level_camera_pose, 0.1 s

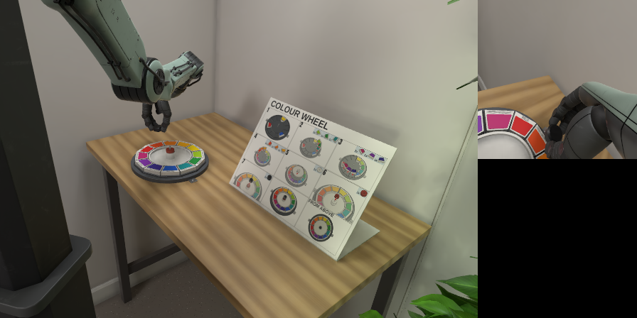R -257 512 1169, 0 100 2, -89 -1 45, 22, tips 19 34 148, 31 77 150, 8 74 150, -14 52 68. Base. Camera 615, 2 47 88, 100 -5 0
R436628542500600502411499545022t500500500i500500500m500500500r500500500 B500500500

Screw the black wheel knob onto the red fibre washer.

R441627536500600500402500520007t503523492i498485495m500491497
